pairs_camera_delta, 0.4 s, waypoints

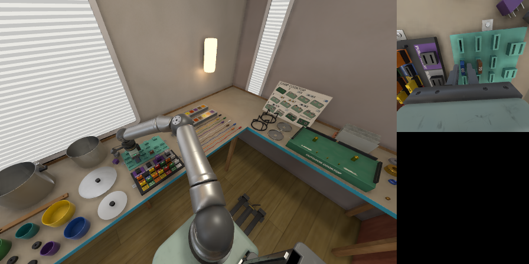R -405 179 875, 0 73 69, -63 -53 56, 19. Base. Camera 772, 0 -73 -68

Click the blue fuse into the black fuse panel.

position x=+1 y=+0 z=+0 grip=-19
